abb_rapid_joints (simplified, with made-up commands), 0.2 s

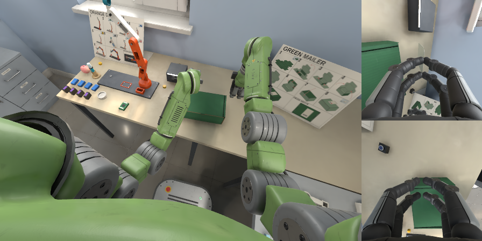R joints -5 29 55 24 129 136 -48, 635 -147 148, 0 0 -100, -100 -4 0, 4, tips 18 -10 147, 18 10 147, -18 9 146, -18 -10 147. L joints -18 -1 37 90 138 93 -13, 652 77 189, 77 1 -64, 64 0 77, 0, tips 18 9 146, 18 -3 145, -18 -5 146, -18 7 146. Torso joints 633. Base. Camera 99 15 723, 48 12 -87, 24 -97 0
T_ROB_R: MoveAbsJ [-5.3,28.6,54.7,23.5,129.1,135.7,-47.7], v10, fine, tool0;
T_ROB_R: g_MoveTo 4.1;
T_ROB_R: Set_thumb [18.3,-10.2,146.5];
T_ROB_R: Set_index [18.4,9.9,146.5];
T_ROB_R: Set_middle [-18.4,9.4,146.2];
T_ROB_R: Set_ring [-18.4,-10.0,146.5];
T_ROB_L: MoveAbsJ [-17.9,-0.5,37.2,89.8,137.8,92.9,-12.8], v10, fine, tool0;
T_ROB_L: g_MoveTo 0.0;
T_ROB_L: Set_thumb [18.2,9.0,145.8];
T_ROB_L: Set_index [18.4,-2.5,145.3];
T_ROB_L: Set_middle [-18.4,-4.5,145.9];
T_ROB_L: Set_ring [-18.4,6.9,145.7];
Set_torso [633.3];
Set_base [0.0,0.0,0.0];

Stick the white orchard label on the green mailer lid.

T_ROB_R: MoveAbsJ [-5.3,28.6,54.6,23.6,129.1,135.6,-47.6], v10, fine, tool0;
T_ROB_R: g_MoveTo 3.5;
T_ROB_R: Set_index [18.4,9.5,146.1];
T_ROB_R: Set_middle [-18.4,9.6,146.1];
T_ROB_R: Set_ring [-18.4,-9.6,146.2];
T_ROB_L: MoveAbsJ [-25.8,-3.6,37.4,92.6,130.8,93.7,-6.4], v300, fine, tool0;
T_ROB_L: Set_thumb [18.1,0.1,141.8];
T_ROB_L: Set_index [18.4,10.5,138.3];
T_ROB_L: Set_middle [-18.4,10.4,138.7];
T_ROB_L: Set_ring [-18.4,-7.4,139.3];
Set_base [0.0,0.2,0.0];
